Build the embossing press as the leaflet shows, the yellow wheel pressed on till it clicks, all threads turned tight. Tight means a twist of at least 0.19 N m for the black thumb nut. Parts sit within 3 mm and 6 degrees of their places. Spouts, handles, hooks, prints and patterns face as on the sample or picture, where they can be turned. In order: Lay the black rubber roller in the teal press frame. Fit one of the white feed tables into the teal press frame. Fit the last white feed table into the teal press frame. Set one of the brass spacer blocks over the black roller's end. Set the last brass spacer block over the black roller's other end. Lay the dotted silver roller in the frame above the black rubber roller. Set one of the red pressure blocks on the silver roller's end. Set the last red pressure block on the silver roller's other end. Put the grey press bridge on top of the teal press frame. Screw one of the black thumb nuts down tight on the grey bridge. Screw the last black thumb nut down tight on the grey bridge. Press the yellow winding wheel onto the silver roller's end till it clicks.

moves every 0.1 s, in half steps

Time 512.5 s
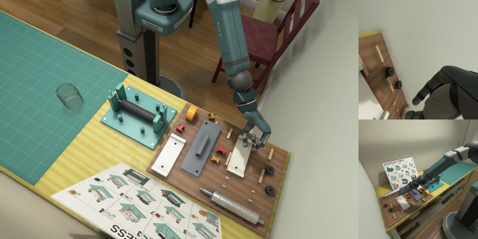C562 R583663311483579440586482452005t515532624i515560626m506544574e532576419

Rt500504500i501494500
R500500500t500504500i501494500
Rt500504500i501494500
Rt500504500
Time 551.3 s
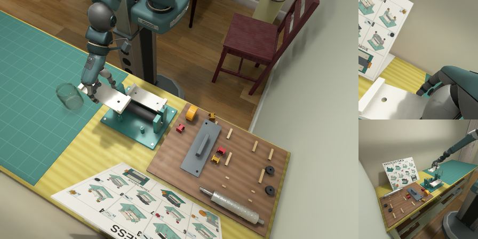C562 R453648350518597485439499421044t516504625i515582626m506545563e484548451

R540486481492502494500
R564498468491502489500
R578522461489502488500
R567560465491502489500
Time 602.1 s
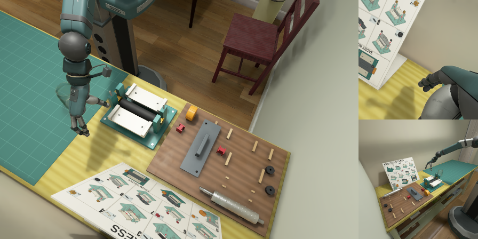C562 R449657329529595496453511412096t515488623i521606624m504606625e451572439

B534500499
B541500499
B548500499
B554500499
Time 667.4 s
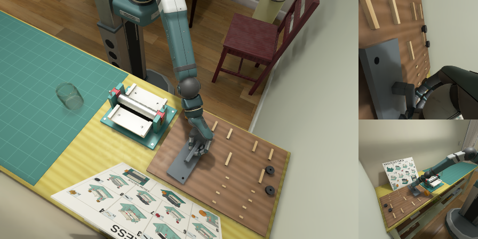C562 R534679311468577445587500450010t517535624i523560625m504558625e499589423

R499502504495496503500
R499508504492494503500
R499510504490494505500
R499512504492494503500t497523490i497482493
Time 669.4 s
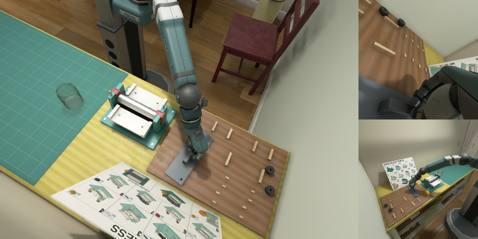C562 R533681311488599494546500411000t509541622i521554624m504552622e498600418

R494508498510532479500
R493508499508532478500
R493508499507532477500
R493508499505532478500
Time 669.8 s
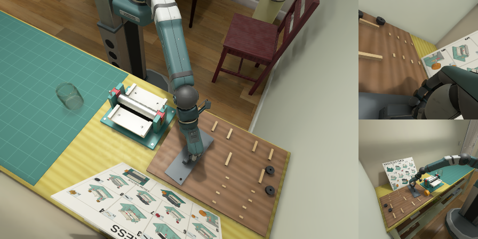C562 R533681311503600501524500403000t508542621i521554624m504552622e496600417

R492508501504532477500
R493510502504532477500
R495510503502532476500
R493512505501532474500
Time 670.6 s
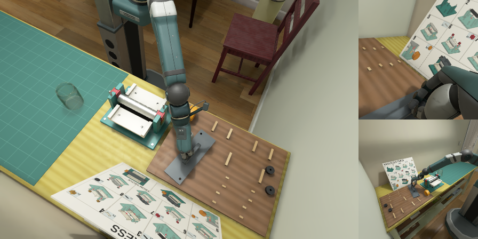C562 R531680311536593493481499402000t510544621i520547621m504553621e494593419

R499514504497518482500t507517493i500495498m501496501
R500514503499514486500
R502514504499508492500i499494498m500496500
R503518503500504494500m500495499
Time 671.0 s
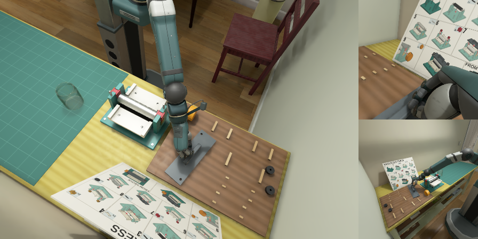C562 R531681311545588486471500404000t511545621i521547621m505553623e493591420

Rt506517492i499493497
R503508503t507518492
Rt504497503i500506504m500499502
Rt504497503i500505504
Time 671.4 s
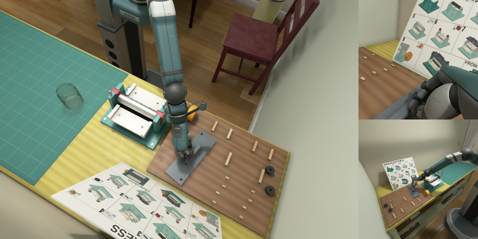C562 R531681311546588485470500405000t511544622i521546622m505553624e493591420

R504510501t504489503i501514504m500509501
R503496500500496503500t504481501i501524502m500514500
R504480498499492507500i501527502
R505478497497484516500i499526500m500515501
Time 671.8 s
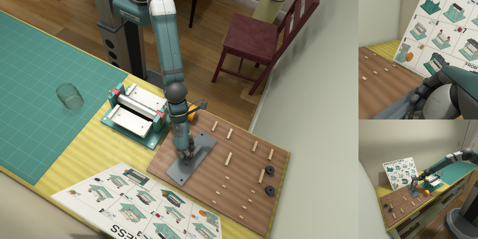C562 R532679311544589486472499404023t515528625i522566625m504563625e493590421

R506486500495476522500i499507500m500512500
R507498501494472526500i500498500m500505500
R508500499494472526500m500499500
R507500501494472526500
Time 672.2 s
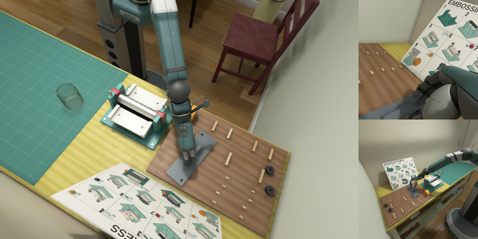C562 R533678311531595490491492401035t515523624i521572625m504573625e494591421

R506500500492472525500
R506500500492472525500
R508500499494470526500
R507500501494470526500
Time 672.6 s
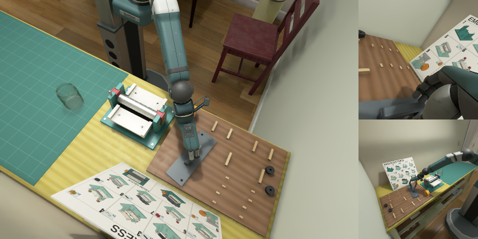C562 R533678311515598490513488402034t515523624i521571625m504571625e495592420

R507500501492472525500
R507502501492472525500
R507502501494472526500
R507502501494472526500
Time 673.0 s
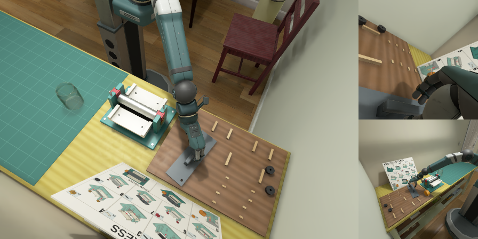C562 R534678311499599486536487407034t515523624i521571625m504571625e497593420

R507500501492472525500
R506502502492472525500
R506502502492472525500
R507502501492470525500
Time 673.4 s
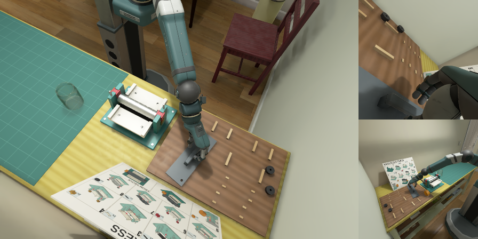C562 R534679311485597479556491418034t515523624i521571625m504571625e498594420

R507500501492470525500
R506502502493472523500
R504502501495474522500
R503502503496480517500
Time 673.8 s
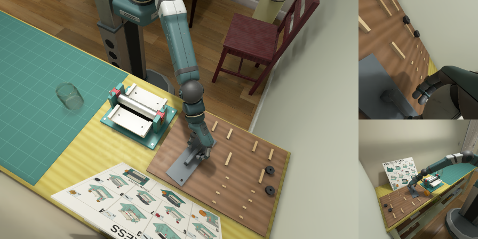C562 R535679311474592470572498431034t515523624i521571625m504571625e499594420

R502502501495486512500
R502500501498492506500
R500500500
R500500500500500500500
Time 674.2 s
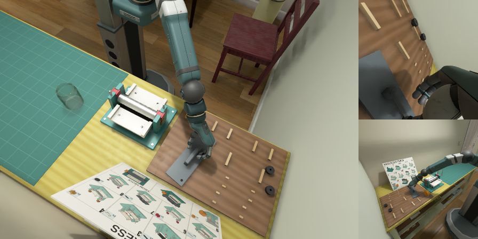C562 R536679311471589466577501436034t515523624i521571625m504571625e499594421

hold
R500502500
R500512497
R498522496498502499500
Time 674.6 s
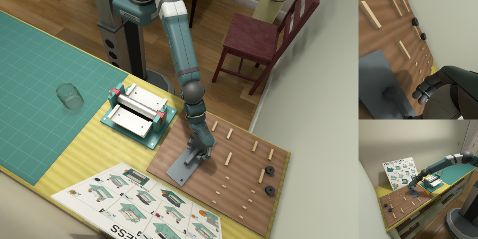C562 R535680310471589466577501436034t515523624i521571625m504571625e500595420

R498524496
R498520499
R500512500
hold
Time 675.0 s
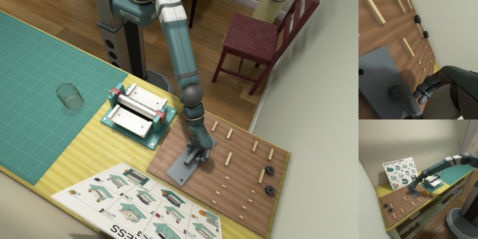C562 R535684310471589466576500436034t515523624i521571625m504571625e500598419

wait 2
Rt500505500i500496500m500495500
R502498501499498502500
Rt500505500m500495500
R502500501500500500500t500505500i500496500m500495500
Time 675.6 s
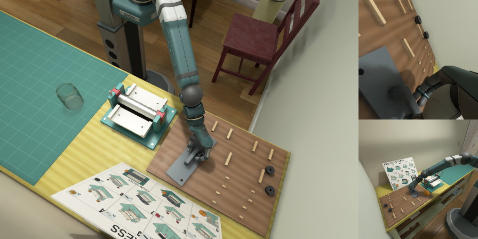C562 R535684310471589465577500436025t515527624i521568625m504566625e500597420

Rt500504500m500495500
Rt500504500i500496500m500495500
Rt500504500i500496500m500495500
Rt500504500m499500500
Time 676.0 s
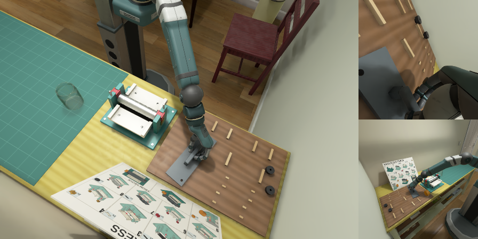C562 R536684310471589465577500436016t515531625i521563625m504561626e500597419

Rt500500499i500496501
Rt500499499i500496500
Rt500501500i500499500m500499500
Rt501514496i499493497m501495498
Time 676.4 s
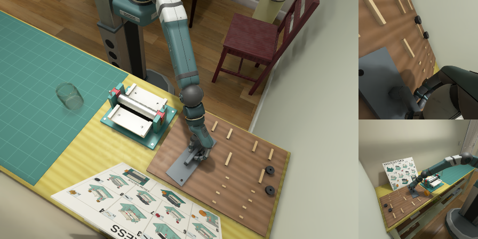C562 R536684310471589465577500436015t515531624i521561626m504562626e500597419

Rt503526491i499486494m501491496
Rt504533485i499480491m501488495
Ri499480491
R500498500
R500496500503502497500
R500496500507506495500
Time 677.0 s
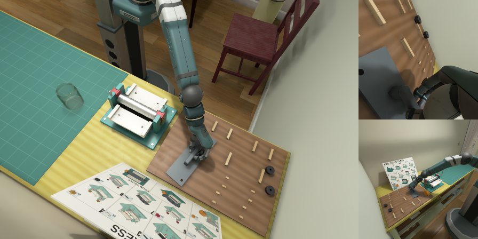C562 R535684310471590466576500435011t516534624i523560625m505560625e500597419

R498494499508510494500
R498494499511514491500
R497494497512520486500
R498494496513522485500
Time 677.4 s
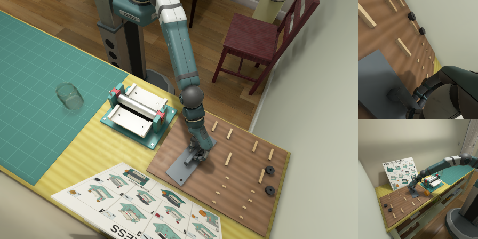C562 R535684310475594475570500428011t515534624i523559625m505561625e499599419

R497494497513524485500
R497494497513524485500
R495494496511526484500
R495494496511526484500t507532485i497483492m500487494
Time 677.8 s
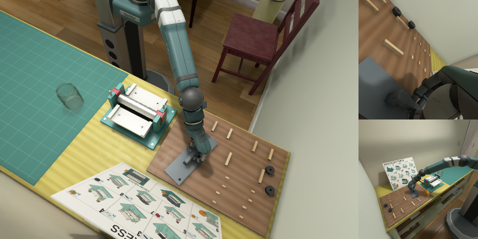C562 R535684310482598487556500417011t513534624i523558624m505562625e499602417

R496494499511526484500
R496494499510526482500
R496494499507526482500
R496494499507526482500
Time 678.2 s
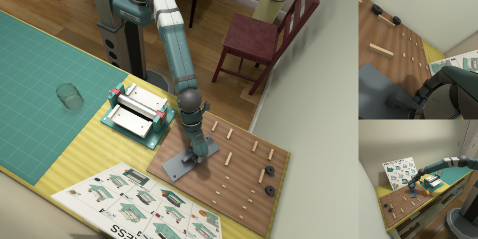C562 R535684309493600496540500409011t513534624i519559624m504561625e498604417

R494494500507526482500
R494494500507526482500
R494494500506528481500
R494494500504528480500
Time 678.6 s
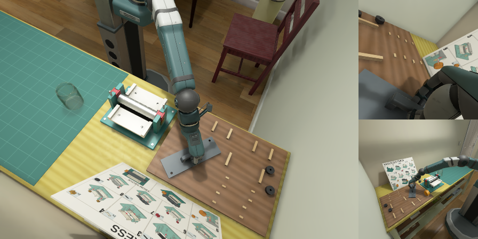C562 R535683310505600501523500403011t512534624i519558624m504562625e497603417

R494494500503526481500t510532485i501483493
R494496500503526481500
R494496500503526481500
R494496500501526480500
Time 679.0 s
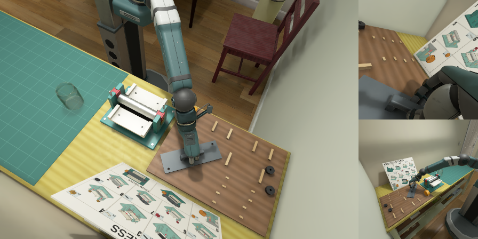C562 R534683309519598501505500400011t513534624i521558624m504562625e496601417

R495496503500526479500
R495496503500524479500
R495496503498524480500
R493496502498522480500
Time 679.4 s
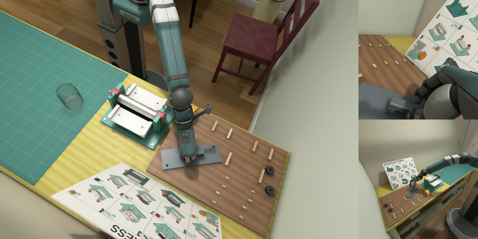C562 R534683309532595496487500401011t513534624i521558625m504562625e495597418

R495496503497520482500
R495496503497516485500
R496496502499512489500t510533484i499484493
R496496502499508492500
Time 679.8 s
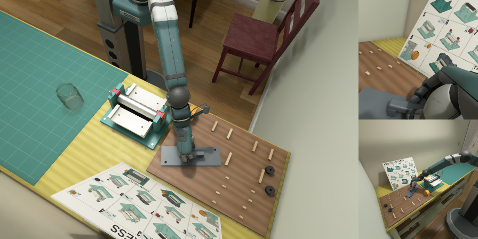C562 R534683309541591490476500403011t513534624i521558625m504562625e495595419

R499496502
hold
hold
R499498502500500500500
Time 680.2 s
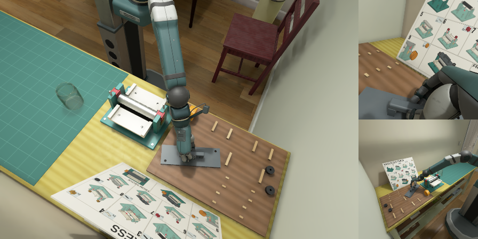C562 R533683309542590489475500403011t514534624i521559625m504562625e494595419

hold
hold
Rt510533484
R500498500500500500500
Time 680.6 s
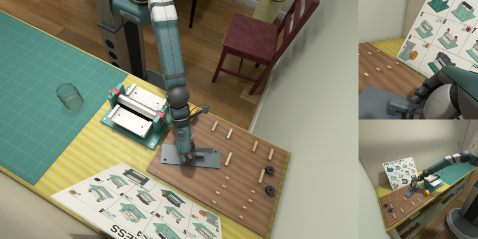C562 R533683309542590489475500403011t514534624i521559625m504562625e494595419

hold
hold
hold
Rt507524490i500488495m500491496
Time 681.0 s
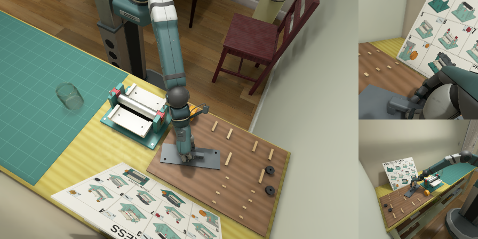C562 R533683309542590489476499403011t515534624i521559625m504561625e494595419

Rt502507498i500496499m500497499
Rt500499500i500501500m500501500
Rt500497500i499503500m500504500
Rt500494500i500505500m500506500
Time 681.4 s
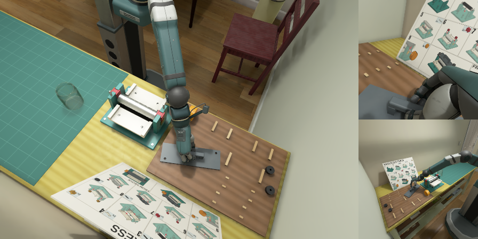C562 R533683309542590489475499403016t515531624i521561625m504563625e494595419

Rt500494500i500507500m500506500
Ri500504501m500502501
Rt500499500i500502500
Rm500499500
